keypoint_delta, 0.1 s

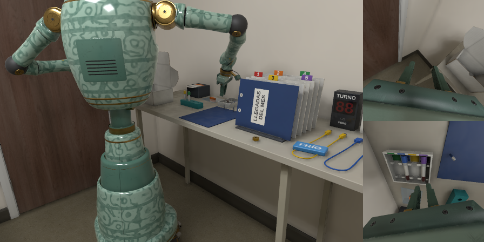R 225 360 1551, -9 96 28, -58 18 -80, 16. L -547 274 1686, 29 58 76, 96 -17 -23, 45. Base. Camera 437, -1 32 95, 100 5 0

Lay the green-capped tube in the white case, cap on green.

R447483506547490516558508484 L500500500 B500500500
